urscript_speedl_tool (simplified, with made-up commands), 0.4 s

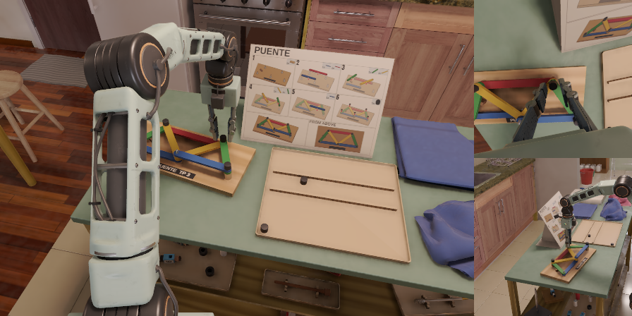R -42 668 738, 0 100 0, 98 0 -17, 31. Base. Camera 748, 0 72 69, 100 0 0

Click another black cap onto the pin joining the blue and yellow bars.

speedl(in_tool([-0.037, 0.112, -0.062, 0.00, 0.00, 0.00]), a=5)
rq_move(198)
set_base([0.000, 0.000, 0.000])
